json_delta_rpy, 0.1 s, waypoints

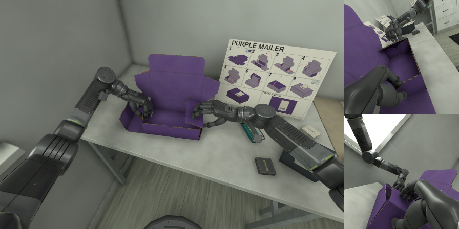R 492 -87 86, 10 74 -67, 9 66 74, 53, tips 15 14 124, 21 82 125, 4 82 125, -12 82 121, -27 84 109. L 536 154 44, -20 -16 -97, -11 98 -14, 0, tips 14 -42 124, 21 -54 126, 6 -54 125, -10 -42 55, -22 -42 50. Base. Head 3 44. Camera 107 3 545, 67 4 -74, 5 -100 0

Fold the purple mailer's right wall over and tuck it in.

{"right": {"position": {"x": 1.0, "y": 0.1, "z": -3.1}, "rotation": {"roll": -1.5, "pitch": 0.4, "yaw": 0.5}, "grip": 0.53, "thumb": {"thumb_x": 0.1, "thumb_y": 2.3, "thumb_z": 0.0}, "index": {"index_x": 0.0, "index_y": 0.4, "index_z": 0.1}, "middle": {"middle_x": 0.0, "middle_y": 0.1, "middle_z": 0.0}, "ring": {"ring_x": 0.0, "ring_y": 0.2, "ring_z": 0.0}, "little": {"little_x": 0.1, "little_y": 0.1, "little_z": 0.0}}, "left": {"position": {"x": -0.7, "y": 0.7, "z": -8.4}, "rotation": {"roll": 0.4, "pitch": 0.8, "yaw": 0.2}, "thumb": {"thumb_x": 5.0, "thumb_y": -32.9, "thumb_z": -17.0}, "index": {"index_x": -1.4, "index_y": 17.3, "index_z": -7.2}, "middle": {"middle_x": -1.3, "middle_y": 18.9, "middle_z": -11.9}, "ring": {"ring_x": 0.0, "ring_y": -0.3, "ring_z": 0.6}, "little": {"little_x": 0.5, "little_y": 0.0, "little_z": 0.2}}, "base": {"forward": 0.0, "left": 0.1, "turn_left": 0.0}, "head": {"pan": 0.3, "tilt": -0.1}}
